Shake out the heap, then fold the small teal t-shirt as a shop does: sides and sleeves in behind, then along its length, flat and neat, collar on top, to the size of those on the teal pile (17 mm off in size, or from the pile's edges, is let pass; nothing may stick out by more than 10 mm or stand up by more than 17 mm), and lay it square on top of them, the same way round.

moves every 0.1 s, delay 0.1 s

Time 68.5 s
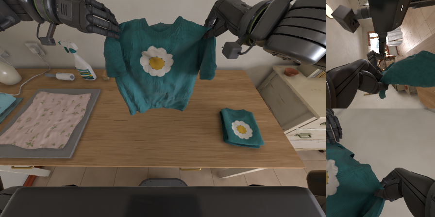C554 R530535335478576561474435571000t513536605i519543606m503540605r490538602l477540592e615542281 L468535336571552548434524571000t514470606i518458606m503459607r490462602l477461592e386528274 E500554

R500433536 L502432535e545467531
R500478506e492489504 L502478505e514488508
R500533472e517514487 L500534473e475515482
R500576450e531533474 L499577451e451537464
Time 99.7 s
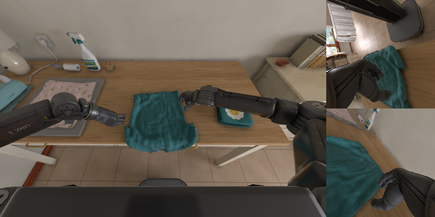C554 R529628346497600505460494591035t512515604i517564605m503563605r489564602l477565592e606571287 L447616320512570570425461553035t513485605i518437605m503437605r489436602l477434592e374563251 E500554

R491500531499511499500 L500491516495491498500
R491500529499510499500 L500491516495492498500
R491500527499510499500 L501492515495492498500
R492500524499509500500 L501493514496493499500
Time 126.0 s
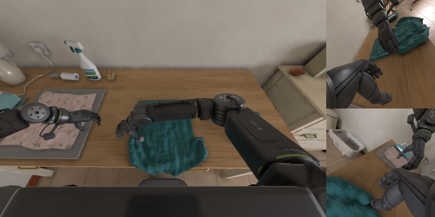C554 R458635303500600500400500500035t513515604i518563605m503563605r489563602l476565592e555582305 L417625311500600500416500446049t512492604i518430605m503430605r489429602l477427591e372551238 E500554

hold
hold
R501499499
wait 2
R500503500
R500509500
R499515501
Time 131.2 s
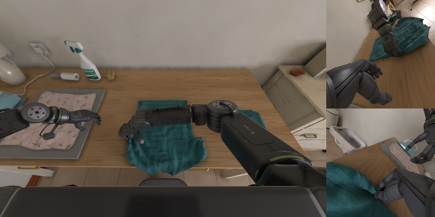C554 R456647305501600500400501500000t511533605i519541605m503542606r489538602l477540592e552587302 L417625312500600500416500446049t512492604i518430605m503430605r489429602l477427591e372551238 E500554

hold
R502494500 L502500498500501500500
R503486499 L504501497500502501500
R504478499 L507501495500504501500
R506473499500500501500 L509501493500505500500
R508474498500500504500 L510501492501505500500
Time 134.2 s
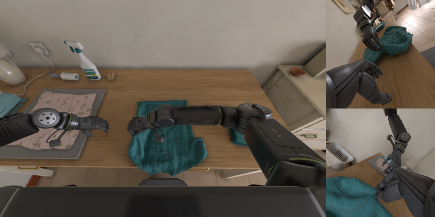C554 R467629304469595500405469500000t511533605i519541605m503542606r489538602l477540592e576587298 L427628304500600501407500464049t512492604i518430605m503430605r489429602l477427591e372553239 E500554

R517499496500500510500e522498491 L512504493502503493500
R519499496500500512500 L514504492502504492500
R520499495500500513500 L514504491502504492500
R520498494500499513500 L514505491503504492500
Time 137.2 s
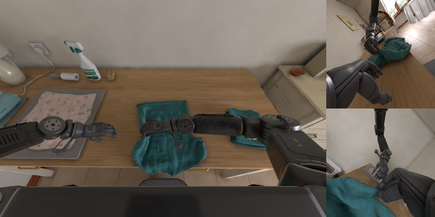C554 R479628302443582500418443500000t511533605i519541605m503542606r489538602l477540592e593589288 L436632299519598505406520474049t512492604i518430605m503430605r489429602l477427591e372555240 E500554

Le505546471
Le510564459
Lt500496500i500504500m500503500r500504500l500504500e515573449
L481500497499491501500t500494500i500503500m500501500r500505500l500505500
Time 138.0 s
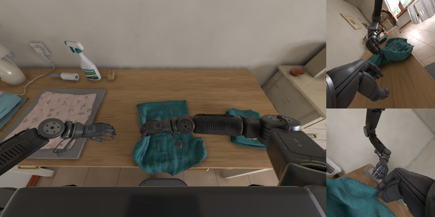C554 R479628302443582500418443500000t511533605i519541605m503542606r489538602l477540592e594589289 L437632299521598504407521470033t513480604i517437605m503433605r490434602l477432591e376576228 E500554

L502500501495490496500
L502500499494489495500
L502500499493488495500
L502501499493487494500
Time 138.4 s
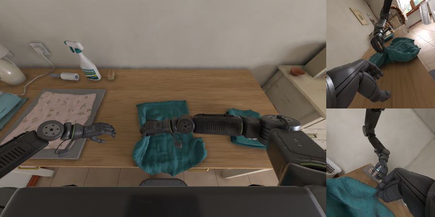C554 R479628302443582500418443500000t511533605i519541605m503542606r489538602l477540592e593589288 L437632299526597500412523458039t513486605i518435605m503434605r490434602l477432591e376576226 E500554

L503502499492486494500
L504502499492485493500
L505502499492485493500
L506503499491484493500
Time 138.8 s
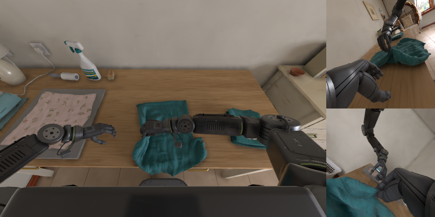C554 R479628302443582500418443500000t511533605i519541605m503542606r489538602l477540592e593589288 L438633299534594496424525440040t513487605i517435605m503434605r490434602l477432591e377578224 E500554

L507503499491484493500
L508504499491483493500
L509504499491483492500
L510504499491483492500
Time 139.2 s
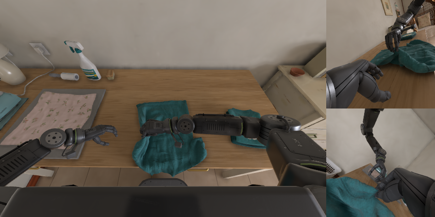C554 R479628302443582500418443500000t511533605i519541605m503542606r489538602l477540592e593589288 L440634299542591493437524426040t513487605i517435605m503434605r490434602l477432591e378578222 E500554

L511505498490483492500
L512506498490483492500
L513506499490483492500
L514506499491483493500
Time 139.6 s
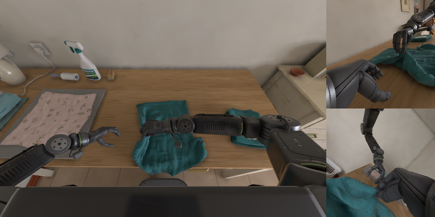C554 R479628302443582500418443500000t511533605i519541605m503542606r489538602l477540592e593589288 L444635299551585492455520413040t513487605i517435605m503434605r490434602l477432591e378578221 E500554

L514506499491483493500
L515506498491484493500
L515506498491485492500
L516506498492485493500
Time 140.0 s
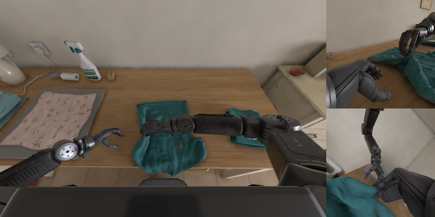C554 R479628302443582500418443500000t511533605i519541605m503542606r489538602l477540592e593589288 L449638299561579494476512404040t513487605i517435605m503434605r490434602l477432591e378578222 E500554

L515506499492485493500
L515506499492485494500
L516505499493487495500
L519506499495491496500
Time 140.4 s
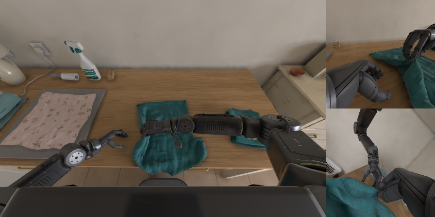C554 R479628302443582500418443500000t511533605i519541605m503542606r489538602l477540592e593589288 L454640299568574498493503400040t513487605i517435605m503434605r490434602l477432591e385590215 E500554

L524506499
L529507499499498499500
L533507499
L533507499
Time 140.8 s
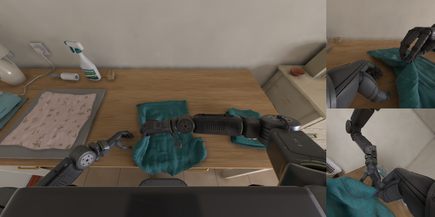C554 R479628302443582500418443500000t511533605i519541605m503542606r489538602l477540592e593589288 L462642299570572500500500400040t513487605i517435605m503434605r490434602l477432591e395600210 E500554

L529506499
L519504500
L510502500
hold
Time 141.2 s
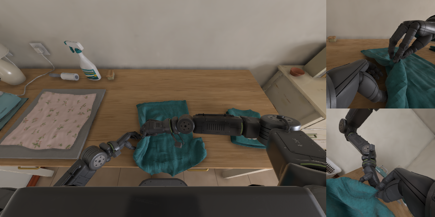C554 R479628302443582500418443500000t511533605i519541605m503542606r489538602l477540592e593589288 L470644299570572500500500400040t513487605i517435605m503434605r490434602l477432591e404608210 E500554

hold
L500499499
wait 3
L499500499
hold
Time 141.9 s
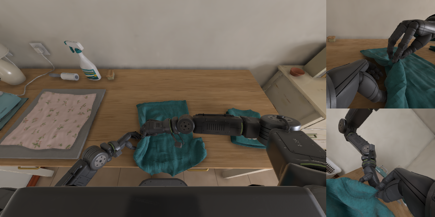C554 R479628302443582500418443500000t511533605i519541605m503542606r489538602l477540592e593589288 L471644299570572500500500400040t513487605i517435605m503434605r490434602l477432591e404609210 E500554

hold
hold
L501500499t500499500l500502500
L504500498t500494500i500505500m500505500r500505500l500506500
L507499498l500506500
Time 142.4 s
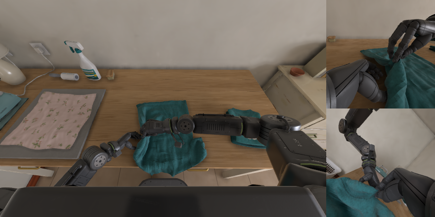C554 R479628302443582500418443500000t511533605i519541605m503542606r489538602l477540592e593589288 L471644299570572500500500400039t513486605i517435605m503434605r490434602l477434591e404609210 E500554

L509499497t500494500i500505500m500505500r500505500l500506500
L509499498t500495500i500505500m500505500r500505500l500506500
Lt500495500i500505500m500505500r500505500l500505500
Lt500495500i500505500m500505500r500505500l500505500
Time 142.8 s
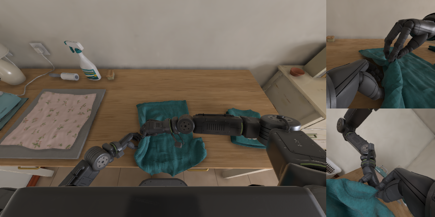C554 R479628302443582500418443500000t511533605i519541605m503542606r489538602l477540592e593589288 L473644298569572500500500400027t513480605i517441605m503440605r490440602l476441591e406610209 E500554

Lt500495500i500505500m500505500r500505500l500505500
Lt500494500i500505500m500505500r500505500l501505500
Lt500494500i500505500m500505500r500505500l501505500
Lt500494500i500505500m500505500r500505500l500505500
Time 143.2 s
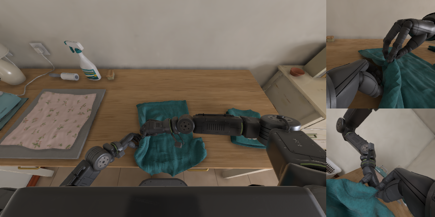C554 R479628302443582500418443500000t511533605i519541605m503542606r489538602l477540592e593589288 L474644298570572500500500400012t513473605i517448605m503448605r490447602l477448592e407611209 E500554

Lt500494500i500505500m500505500r500505500l500504500
Lt500494500i500506500m500505500r500505500l500505500
Lt500494500i500506500m500505500r500505500l500505500
Lt500493499i500506499m500505500r500505500l500505500
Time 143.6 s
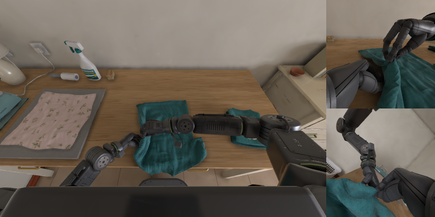C554 R479628302443582500418443500000t511533605i519541605m503542606r489538602l477540592e593589288 L474644298570572500500500400000t513467605i518454606m503454605r489454602l477454592e407610209 E500554

Lt500492499i500508498m500506500r500505500l500505500
Lt500494498i500506498m500506499r500505500
Lt500486496i499509497r500504500
Lt502471488i498516493m501507496
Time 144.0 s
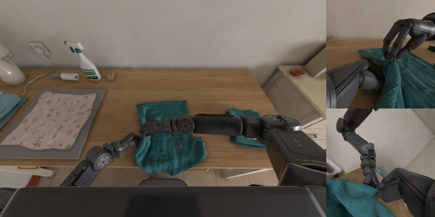C554 R479628302443582500418443500000t511533605i519541605m503542606r489538602l477540592e593589288 L474644298570572500500500400000t513468606i518456606m503459606r489460602l476460592e407610209 E500554

Lt504459478i497522489m502510494
Lt505457476i497525488m501510494
Lt506458476
hold
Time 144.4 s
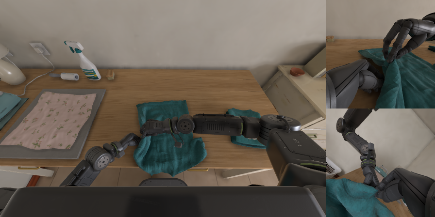C554 R479628302443582500418443500000t511533605i519541605m503542606r489538602l477540592e593589288 L474644298570572500500500400000t513463605i518454607m504465602r489461602l477460592e407610209 E500554

hold
hold
hold
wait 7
R497500500 L496498498m500502499
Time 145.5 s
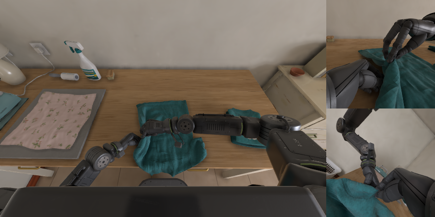C554 R479628302443582500418443500000t511533605i519541605m503542606r489538602l477540592e593589288 L474644298570572500500500400000t513460604i520453607m504468601r489461602l477460592e407610209 E500554

R494502500 L490496497
R490503501 L484493495
R487503501 L479492495
R485504502 L476491494
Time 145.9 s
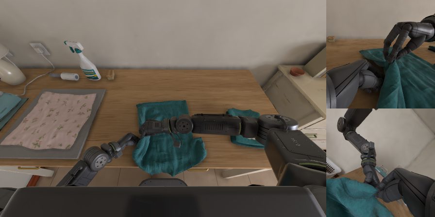C554 R477629302443582500418443500000t511533605i519541605m503542606r489538602l477540592e591589289 L471643298569572500500500400000t513460604i520452607m504468600r489461602l477460592e404608209 E500554

R484504502 L474490494500499499500
R485504503 L475490494
R485504502 L476491494
R488503502 L479492494
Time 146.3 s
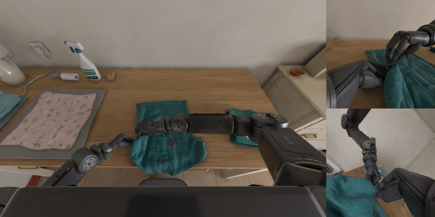C554 R473630303443582500418443500000t511533605i519541605m503542606r489538602l477540592e587590292 L464641296570572500500500400000t513460604i520452607m504468600r489461602l477460592e396600207 E500554

R490503501 L483494495
R494501501 L490496496
L495498498
hold
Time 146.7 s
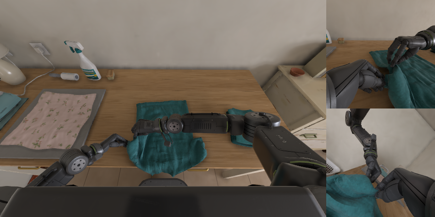C554 R468632304443582500418443500000t511533605i519541605m503542606r489538602l477540592e583591293 L457638295570571500501500400000t513460604i520452607m504468600r489461602l477460592e391593207 E500554

R501500499
L501499499
hold
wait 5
R496501500 L498499499
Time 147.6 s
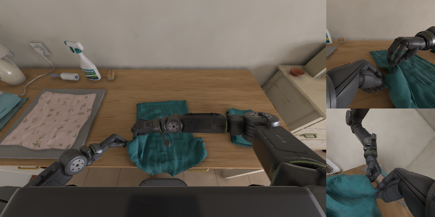C554 R468632304443582500418443500000t511533605i519541605m503542606r489538602l477540592e583591293 L456638295570571500501500400000t513460604i520452607m504468600r489461602l477460592e390592207 E500554

R491504500 L493499498
R485508501 L488500496
R482511502 L485502495500501501500
R481513503 L483503494
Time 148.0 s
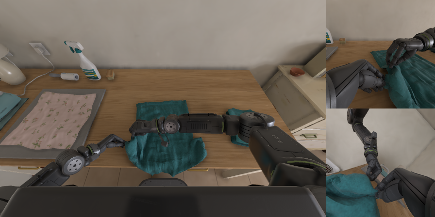C554 R465634305443582500418443500000t511533605i519541605m503542606r489538602l477540592e580593293 L454638294570571500501500400000t513460604i520452607m504468600r489461602l477460592e388590207 E500554

R482514502 L483503494
R485515502501500498500 L483504493
R487515502500500496500 L484505494
R490515502501500494500 L486507494
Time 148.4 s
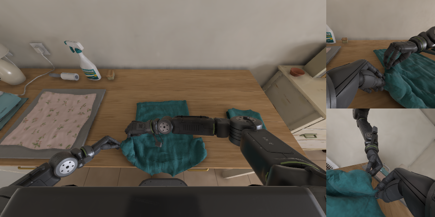C554 R459639306444583500417444500000t511533605i519541605m503542606r489538602l477540592e573597292 L448639292570572500500500400000t513459604i520452607m504468600r489461602l477460592e383582209 E500554

R492514502500500494500 L488508495
R495512501500500494500e488497505 L491508496
R497510501500500495500e491502501 L493508496
R499506500500501496500e494503499 L496506497
